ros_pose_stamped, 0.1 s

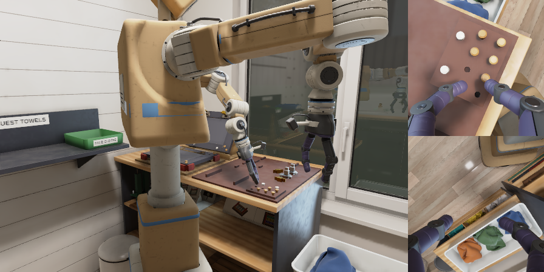R 323 -332 1091, 0 0 -100, 17 99 0, 61, tips 0 -39 146, 0 38 147. L 392 70 924, 31 -20 -93, -55 -84 -1, 22, tips 0 20 147, 0 -19 147. Base. Camera -159 -851 1310, 33 93 -19, 94 -33 0
right_pose: {position: {x: 0.3232, y: -0.3325, z: 1.0908}, orientation: {x: -0.085, y: -0.996, z: 0.000, w: 0.000}}
right_gripper: {position: 0.0608}
right_thumb: {thumb_x: 0.0000, thumb_y: -0.0389, thumb_z: 0.1463}
right_index: {index_x: 0.0000, index_y: 0.0385, index_z: 0.1469}
left_pose: {position: {x: 0.3924, y: 0.0697, z: 0.9240}, orientation: {x: 0.940, y: -0.282, z: 0.182, w: 0.052}}
left_gripper: {position: 0.0219}
left_thumb: {thumb_x: 0.0000, thumb_y: 0.0196, thumb_z: 0.1465}
left_index: {index_x: 0.0000, index_y: -0.0189, index_z: 0.1467}
base: {forward: 0.0000, left: 0.0000, turn_left: 0.000}

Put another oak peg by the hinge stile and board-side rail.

right_pose: {position: {x: 0.3232, y: -0.3323, z: 1.0907}, orientation: {x: -0.085, y: -0.996, z: 0.000, w: 0.001}}
right_gripper: {position: 0.0606}
right_index: {index_x: 0.0000, index_y: 0.0388, index_z: 0.1469}
left_pose: {position: {x: 0.3919, y: 0.0520, z: 0.9181}, orientation: {x: 0.930, y: -0.315, z: 0.180, w: 0.063}}
left_gripper: {position: 0.0220}
left_index: {index_x: 0.0000, index_y: -0.0197, index_z: 0.1469}
